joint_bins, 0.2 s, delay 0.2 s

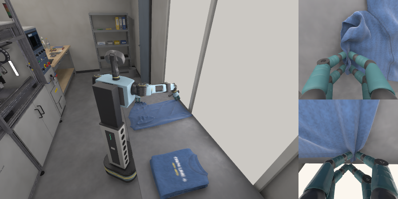R joints 79 41 -109 46 77 -55 -21, 621 -478 843, 23 -34 -91, 79 61 -3, 3, tips 18 3 129, 19 23 130, -19 5 132, -19 -5 132. L joints 75 10 -103 91 -103 74 -74, 383 -35 837, -5 -2 -100, -92 -38 5, 0, tips 18 6 132, 19 -10 132, -19 -10 132, -19 6 132. Torso joints 731. Base. Camera -852 -682 1810, 77 31 -56, 38 -93 1

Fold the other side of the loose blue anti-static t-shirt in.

130 130 128 131 127 126 129 0 128 128 128 128 127 128 128 128 128 128 129 127 132 129 131 133 131 132 132 0 128 128 128 128 128 128 128 128 128 128 128 128 128 128 128 128
